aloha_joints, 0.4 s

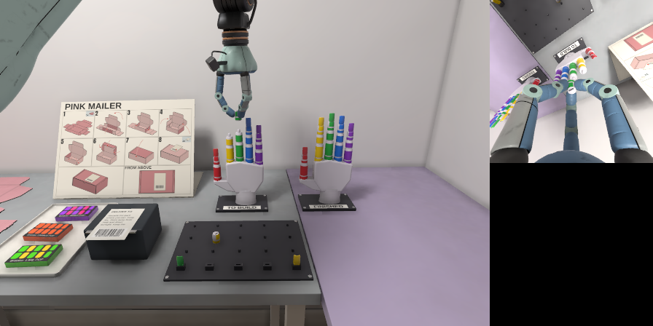R joints -10 33 64 -2 73 -48, 584 102 263, 0 0 -100, 52 85 0, 10, tips 0 -13 146, 12 7 146, -10 6 146. Torso joints 258. Base. Camera -16 -276 400, 80 48 -36, 51 -86 -3
[-0.176, 0.581, 1.124, -0.030, 1.282, -0.843, 0.07, 0.000, -0.013, 0.146, 0.012, 0.007, 0.146, -0.010, 0.006, 0.146, 0.258, 0.000, 0.000, 0.000]

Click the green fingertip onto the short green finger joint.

[-0.179, 0.612, 1.110, -0.031, 1.261, -0.843, 0.00, 0.000, -0.005, 0.142, 0.002, 0.000, 0.140, 0.000, -0.001, 0.140, 0.258, 0.000, 0.000, 0.000]
